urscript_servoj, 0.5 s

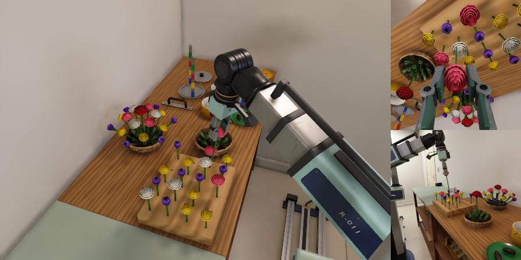R joints -56 110 61 61 1 -102 -4, 372 481 235, 7 12 -99, -87 49 0, 28. Torso joints 653. Camera -258 335 773, 73 25 -64, 33 -94 1
servoj([-0.9761, 1.9192, 0.061, 0.061, 0.0116, -1.7804, -0.0776])
rq_move(179)
set_torso([0.653])

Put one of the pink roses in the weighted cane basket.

servoj([-0.7843, 1.8407, 0.080, 0.080, 0.0669, -1.5715, -0.6755])
rq_move(182)
